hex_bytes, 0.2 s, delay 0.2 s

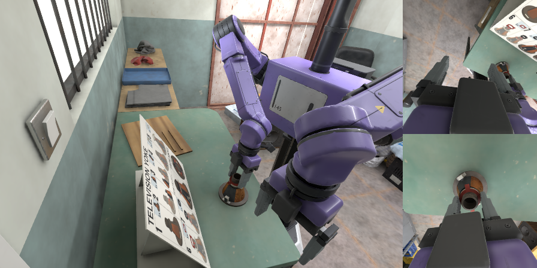R 166 552 518, -11 99 -6, -47 0 88, 49. L 174 357 214, 0 100 0, -54 0 84, 94. Base. Camera 638, 4 58 81, 100 -7 0

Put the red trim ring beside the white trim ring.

7FE8057FD800800800968800800800800800800000800800800
